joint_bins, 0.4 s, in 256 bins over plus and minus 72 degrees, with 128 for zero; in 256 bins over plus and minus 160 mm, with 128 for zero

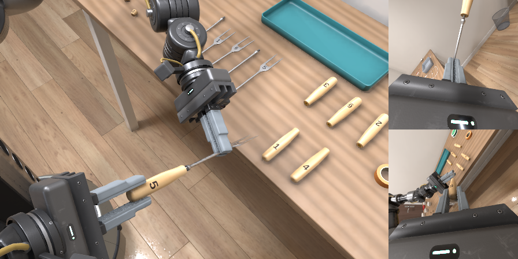R joints 79 -22 -49 63 -66 -7 109, 462 334 224, -12 87 -47, 72 -25 -65, 19. L joints 42 110 -86 130 30 -2 -159, 434 493 141, 93 -28 -23, -34 -48 -81, 4. Torso joints 655. Camera 673 309 664, -47 27 -84, 56 82 -5

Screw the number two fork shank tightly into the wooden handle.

129 130 124 129 131 132 121 0 127 129 132 128 122 129 132 32 128
